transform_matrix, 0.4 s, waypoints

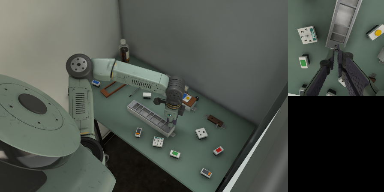R 646 -44 91, 0 0 -100, 95 31 0, 7. Base. Camera 94 -374 1130, 45 40 -80, 65 -76 -1
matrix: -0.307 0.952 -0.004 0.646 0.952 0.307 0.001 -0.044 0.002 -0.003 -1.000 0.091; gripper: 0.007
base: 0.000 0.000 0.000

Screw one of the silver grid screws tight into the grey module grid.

matrix: -0.304 0.953 -0.005 0.646 0.953 0.304 0.000 -0.044 0.002 -0.004 -1.000 0.085; gripper: 0.000
